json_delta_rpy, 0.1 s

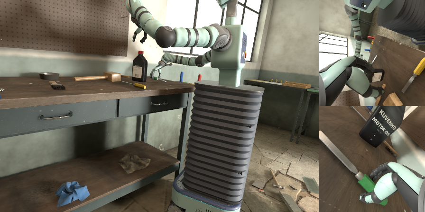R 614 -233 898, 0 0 -100, 56 83 0, 45, tips 13 10 105, 18 68 105, 4 68 105. L 474 301 1158, 45 -14 -88, 32 95 1, 46, tips 12 -10 104, 18 -68 105, 3 -68 105. Base. Camera -225 1388 1085, 42 -88 -23, -89 -45 9

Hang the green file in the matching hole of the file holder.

{"right": {"grip": 0.55, "thumb": {"thumb_x": 0.0, "thumb_y": 2.6, "thumb_z": 0.0}, "index": {"index_x": 0.0, "index_y": -1.8, "index_z": 0.0}, "middle": {"middle_x": 0.0, "middle_y": -2.6, "middle_z": 0.0}}}
